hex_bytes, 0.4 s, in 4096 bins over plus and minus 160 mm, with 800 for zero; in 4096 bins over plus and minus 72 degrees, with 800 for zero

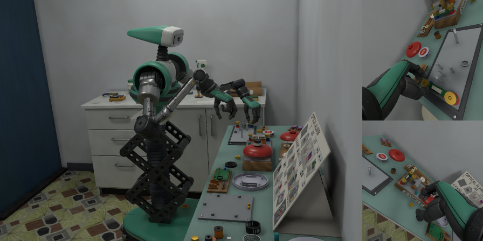R 167 455 1609, 0 100 0, 99 0 -15, 29, tips 15 25 124, 24 69 125, 7 70 126, -10 40 66, -22 39 59. L 352 599 1991, 0 100 0, -63 1 78, 20, tips 15 -30 125, 24 -67 125, 6 -64 126, -10 -40 66, -21 -39 60. Base. Camera 648, -2 28 96, 100 7 0

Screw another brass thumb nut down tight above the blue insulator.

800800800800800800B088008008008008008008008008008008008008008008007F27F680A7FE7FDCB9F7E7FB7DF7F87F88137FD7FF8077F58018017BE8057F37C2800800800
